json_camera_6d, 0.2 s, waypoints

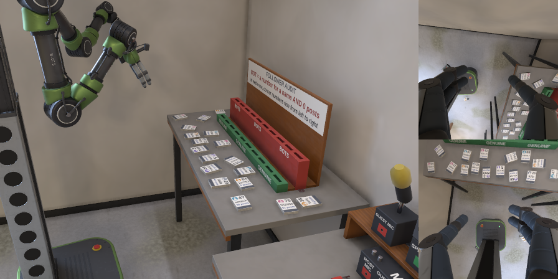R -276 -248 1474, 30 73 62, 50 43 -75, 72, tips 0 -45 146, 12 44 147, -12 44 147. L -518 -525 2104, -2 90 43, 96 -11 27, 72, tips 0 45 146, 12 -44 147, -12 -44 147. Base. Camera 824, 1 -90 -43
{"right": {"position": [-0.276, -0.248, 1.474], "rotation": [0.815, -0.532, 0.230, 0.496, 0.434, -0.752], "gripper": 0.072, "thumb": [0.000, -0.045, 0.146], "index": [0.012, 0.044, 0.147], "middle": [-0.012, 0.044, 0.147]}, "left": {"position": [-0.518, -0.525, 2.104], "rotation": [-0.295, -0.412, 0.862, 0.955, -0.112, 0.273], "gripper": 0.072, "thumb": [0.000, 0.045, 0.146], "index": [0.012, -0.044, 0.147], "middle": [-0.012, -0.044, 0.147]}, "base": [0.000, 0.000, 0.000]}

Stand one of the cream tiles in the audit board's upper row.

{"right": {"position": [-0.277, -0.248, 1.474], "rotation": [0.815, -0.532, 0.230, 0.496, 0.434, -0.752], "gripper": 0.072, "thumb": [0.000, -0.046, 0.146], "index": [0.012, 0.044, 0.147], "middle": [-0.012, 0.044, 0.147]}, "left": {"position": [-0.518, -0.525, 2.104], "rotation": [-0.295, -0.412, 0.862, 0.955, -0.111, 0.273], "gripper": 0.072, "thumb": [0.000, 0.045, 0.146], "index": [0.012, -0.044, 0.147], "middle": [-0.012, -0.044, 0.147]}, "base": [0.007, -0.002, -0.002]}
